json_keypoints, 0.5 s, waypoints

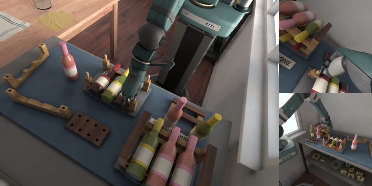R 665 56 939, -16 -1 -99, 99 6 -16, 0, tips 15 40 124, 17 50 125, 6 44 68. Base. Camera 947 224 1427, -53 -27 -81, -61 78 13
{"arm": {"points": [684.4, 57.3, 1057.8, 655.6, 55.5, 940.9, 675.3, 56.8, 937.7], "thumb": [15.2, 40.0, 124.1], "index": [16.9, 50.4, 125.3], "middle": [6.5, 43.8, 68.4]}, "base": [0.0, 0.0, 0.000]}

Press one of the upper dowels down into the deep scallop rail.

{"arm": {"points": [683.6, 55.5, 1042.7, 654.4, 53.6, 925.9, 674.1, 54.9, 922.7], "thumb": [15.5, 45.7, 122.8], "index": [18.1, 45.6, 124.0], "middle": [6.5, 43.8, 67.1]}}
